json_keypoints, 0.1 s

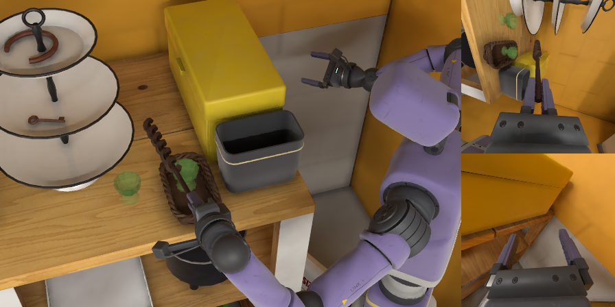R 427 -350 128, 98 -5 -18, 5 -84 54, 68. L 405 318 285, 75 -59 -30, 22 -21 95, 10. Camera 3 955 1200, 31 -62 -72, -89 -46 1
{"right": {"points": [308.6, -344.2, 149.8, 424.1, -313.4, 104.6, 428.9, -387.4, 152.0]}, "left": {"points": [315.4, 389.0, 321.2, 408.1, 314.7, 298.9, 401.6, 320.8, 270.7]}}

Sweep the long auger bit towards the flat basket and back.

{"right": {"points": [308.7, -344.4, 149.6, 424.2, -313.6, 104.5, 429.0, -387.5, 151.9]}, "left": {"points": [304.0, 368.0, 303.0, 398.2, 293.8, 292.5, 395.7, 296.1, 272.8]}}
